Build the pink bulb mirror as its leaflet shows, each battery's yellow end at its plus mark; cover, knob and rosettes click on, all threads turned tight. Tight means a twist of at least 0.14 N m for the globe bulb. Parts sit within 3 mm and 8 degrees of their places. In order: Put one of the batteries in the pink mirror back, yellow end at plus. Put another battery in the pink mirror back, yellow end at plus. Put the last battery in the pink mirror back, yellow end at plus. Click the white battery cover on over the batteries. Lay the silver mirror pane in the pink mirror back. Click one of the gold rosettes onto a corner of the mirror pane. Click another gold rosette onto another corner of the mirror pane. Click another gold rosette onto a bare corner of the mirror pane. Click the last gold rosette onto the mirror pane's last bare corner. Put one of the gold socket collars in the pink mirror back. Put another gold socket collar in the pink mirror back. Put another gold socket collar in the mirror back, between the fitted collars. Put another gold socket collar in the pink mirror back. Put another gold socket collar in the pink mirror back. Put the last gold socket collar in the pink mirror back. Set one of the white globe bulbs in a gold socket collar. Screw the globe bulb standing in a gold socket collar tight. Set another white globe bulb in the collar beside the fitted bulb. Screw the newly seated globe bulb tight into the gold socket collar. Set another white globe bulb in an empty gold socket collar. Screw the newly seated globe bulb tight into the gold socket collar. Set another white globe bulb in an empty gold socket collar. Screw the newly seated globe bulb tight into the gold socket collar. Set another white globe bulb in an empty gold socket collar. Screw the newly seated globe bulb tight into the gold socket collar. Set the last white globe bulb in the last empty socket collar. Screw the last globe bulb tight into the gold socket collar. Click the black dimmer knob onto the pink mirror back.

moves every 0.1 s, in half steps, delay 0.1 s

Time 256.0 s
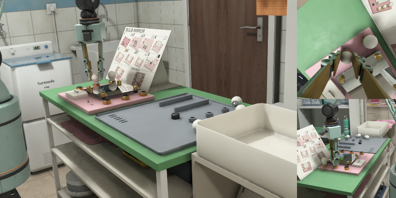C516 R433592673500600500594500467036e388403641

R498500500500566500500
R498500498500534500500
hold
hold
R500500500500500500500
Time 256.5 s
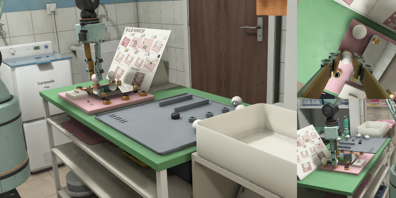C516 R433592673500600500577500436036e388403641

hold
hold
hold
R500500500500500500515
R500500500500502500500
R498500500500504500500
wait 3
R500482500
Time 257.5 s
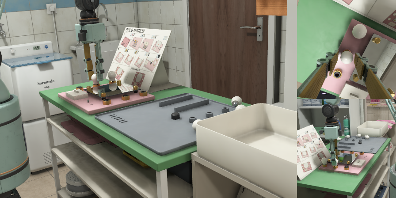C516 R432592673500600500575500434052e388403641

R502460498498498500496
R506440487498492502500
R513440475495480505500
R527456448492462512500
R539480429489444516500
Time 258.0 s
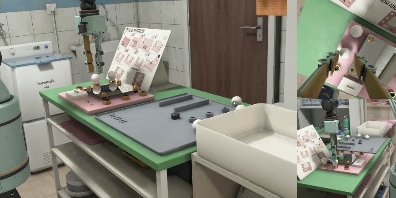C516 R434580670498600498582500443048e380399633

R553498418488434521500
R560500421488432521500
R573502427488432521500
R581502433490430520500
R586502439492430522500
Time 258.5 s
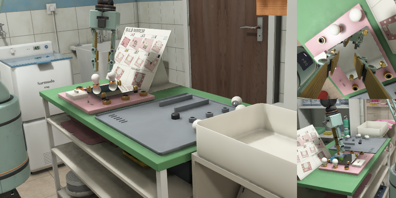C516 R447578652486598488599513491048e393403631

R588502440494432524500
R593502441496432523500
R593502443497432525500
R593500445499432525500
R600502448499432527500
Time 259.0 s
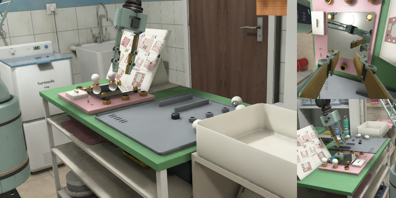C516 R473578635474593475576536554048e419416630

R600502448501434528500
R600504450502434530500
R602504450504436530500
R603504455506438529500
R605502455506438529500
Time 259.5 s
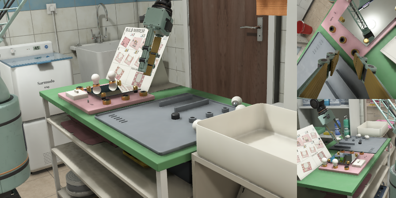C516 R496578623467588465528545585048e436428630

R606502457506440529500
R606502459506442529500
R606504459506444529500
R607504463506446529500
R609504463506448529500
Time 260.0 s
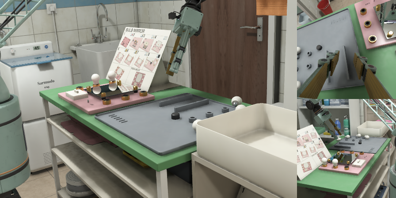C516 R524577612463582455470535589048e456447629

R609504465507450527500
R608504469507452525500
R611504472506454521500
R612506478505456517500
R613504482504458511500
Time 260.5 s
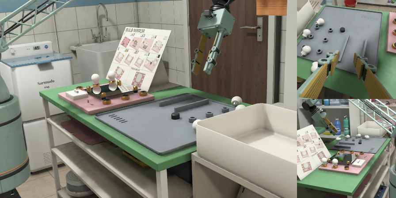C516 R552577604463577448429513570048e473472628

R612506488505462507500
R604512488505466505500
R594520482503468506500
R568536471500474502500
R528560458498484500500
